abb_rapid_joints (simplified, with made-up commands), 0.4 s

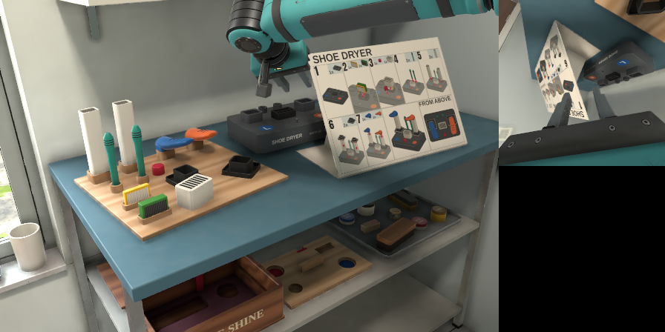R joints -18 -4 106 -50 83 79, 634 8 224, 23 -72 -65, 83 50 -26, 40. Camera -53 698 471, 71 -57 -41, -64 -77 -3
MoveAbsJ [-17.9,-4.3,105.8,-49.8,82.8,78.8], v10, fine, tool0;
g_MoveTo 40.4;

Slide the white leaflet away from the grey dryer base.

MoveAbsJ [-18.4,2.6,106.7,-60.6,95.8,91.8], v150, fine, tool0;
